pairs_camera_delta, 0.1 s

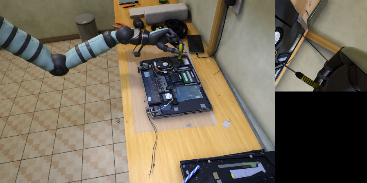R 173 -170 817, 72 59 -38, 70 -55 46, 4, tips 15 36 124, 21 55 125, 5 55 125, -12 43 56, -28 40 51. Base. Camera 610, -8 -68 -73

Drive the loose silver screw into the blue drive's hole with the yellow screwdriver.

position x=-1 y=+2 z=+4 rotation rx=+0.7 ry=+6.5 rz=+7.6 grip=-4 thumb thumb_x=+6 thumb_y=+33 thumb_z=-16 index index_x=-2 index_y=-19 index_z=-9 middle middle_x=+0 middle_y=-15 middle_z=-8 ring ring_x=+0 ring_y=+0 ring_z=+1 little little_x=+0 little_y=+0 little_z=+0 | base forward=+0 left=+0 turn_left=+0.0
